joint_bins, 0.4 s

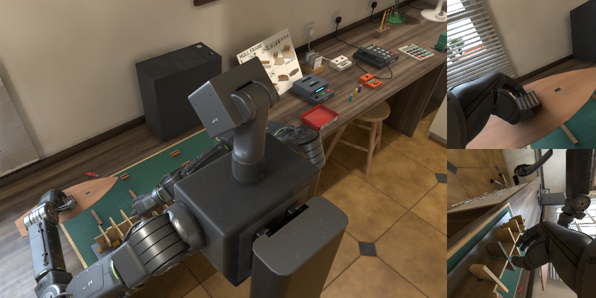R joints 64 18 -104 102 14 -42 17, 452 100 134, 57 2 -82, 2 100 4, 18, tips 13 24 105, 20 55 105, 5 55 105, -8 33 55, -18 33 50. L joints 25 44 -26 82 66 -34 7, 620 289 173, 26 -42 -87, -96 1 -29, 28, tips 13 -19 104, 20 -60 105, 5 -60 105, -8 -36 47, -18 -35 42. Torso joints 808. Base. Camera -316 366 1135, 57 -46 -68, -63 -78 0

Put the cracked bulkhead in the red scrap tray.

112 124 128 109 113 140 129 51 128 129 128 128 127 129 128 127 128 128 128 128 128 128 128 128 128 128 128 128 128 128 43 128 128 128 128 128 128 128 128 128 128 128 128 128 128 128 128 128 128 128
